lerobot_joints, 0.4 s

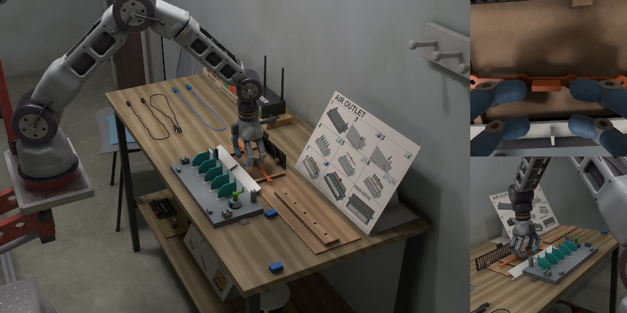R joints 21 40 95 0 45 71, 864 -214 27, 0 0 -100, -3 -100 0, 35, tips 19 -26 130, 18 26 130, -18 25 131, -18 -26 130. Torso joints 323. Base. Camera 175 -1574 980, 37 77 -52, 90 -44 -1
{"j1.pos": 21.1, "j2.pos": 39.7, "j3.pos": 95.2, "j4.pos": 0.2, "j5.pos": 45.3, "j6.pos": 70.7, "grip.pos": 28, "thumb_x.pos": 18.7, "thumb_y.pos": -25.6, "thumb_z.pos": 130.3, "index_x.pos": 18.4, "index_y.pos": 25.7, "index_z.pos": 130.5, "middle_x.pos": -18.4, "middle_y.pos": 25.4, "middle_z.pos": 130.6, "ring_x.pos": -18.4, "ring_y.pos": -25.5, "ring_z.pos": 130.5, "t1.pos": 322.7, "forward.pos": 0.0, "left.pos": 0.0, "turn_left.pos": 0.0}

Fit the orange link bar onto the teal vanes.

{"j1.pos": 21.3, "j2.pos": 38.1, "j3.pos": 94.8, "j4.pos": 0.6, "j5.pos": 47.2, "j6.pos": 68.5, "grip.pos": 21, "thumb_x.pos": 18.7, "thumb_y.pos": -20.5, "thumb_z.pos": 130.3, "index_x.pos": 18.4, "index_y.pos": 20.7, "index_z.pos": 130.5, "middle_x.pos": -18.4, "middle_y.pos": 20.4, "middle_z.pos": 130.6, "ring_x.pos": -18.4, "ring_y.pos": -20.5, "ring_z.pos": 130.4, "t1.pos": 322.8, "forward.pos": 0.0, "left.pos": -0.1, "turn_left.pos": 0.0}
